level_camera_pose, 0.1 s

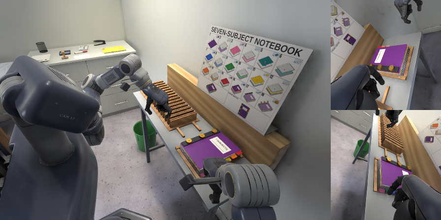R 126 479 264, 0 100 0, -1 0 100, 39, tips 15 10 115, 15 84 117, 6 44 74, -10 41 66, -21 39 60. L -33 442 558, 0 100 0, -94 0 33, 39, tips 15 -9 116, 15 -84 117, 7 -44 74, -10 -41 66, -22 -39 59. Base. Camera 594, 0 60 80, 100 1 0
R532620316500600500499500600039t500500500i500500500m500500500r500500500l500500500 L492610390500600500406500533039t500500500i500500500m500500500r500500500l500500500 B500500500

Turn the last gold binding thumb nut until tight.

done
